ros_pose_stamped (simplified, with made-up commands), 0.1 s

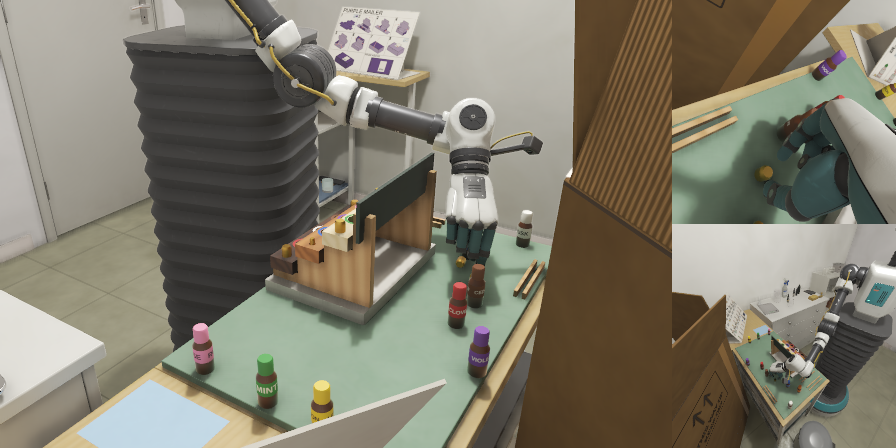R 550 -295 55, 0 0 -100, 24 -97 0, 12, tips 15 28 125, 15 66 125, 6 44 73, -10 40 66, -21 39 59. Base. Camera 577 -1140 513, -27 86 -43, 95 30 0
pose: {position: {x: 0.5501, y: -0.2949, z: 0.0554}, orientation: {x: 0.993, y: 0.119, z: -0.002, w: 0.000}}
gripper: {position: 0.0116}
thumb: {thumb_x: 0.0150, thumb_y: 0.0281, thumb_z: 0.1245}
index: {index_x: 0.0154, index_y: 0.0657, index_z: 0.1252}
middle: {middle_x: 0.0063, middle_y: 0.0437, middle_z: 0.0731}
ring: {ring_x: -0.0100, ring_y: 0.0398, ring_z: 0.0656}
little: {little_x: -0.0213, little_y: 0.0385, little_z: 0.0591}
base: {forward: 0.0000, left: 0.0000, turn_left: 0.000}

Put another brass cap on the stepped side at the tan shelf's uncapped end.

pose: {position: {x: 0.5513, y: -0.2967, z: 0.0475}, orientation: {x: 0.993, y: 0.119, z: -0.001, w: 0.000}}
gripper: {position: 0.0114}
thumb: {thumb_x: 0.0152, thumb_y: 0.0282, thumb_z: 0.1246}
index: {index_x: 0.0153, index_y: 0.0652, index_z: 0.1252}
middle: {middle_x: 0.0063, middle_y: 0.0437, middle_z: 0.0745}
ring: {ring_x: -0.0100, ring_y: 0.0402, ring_z: 0.0659}
little: {little_x: -0.0211, little_y: 0.0385, little_z: 0.0591}
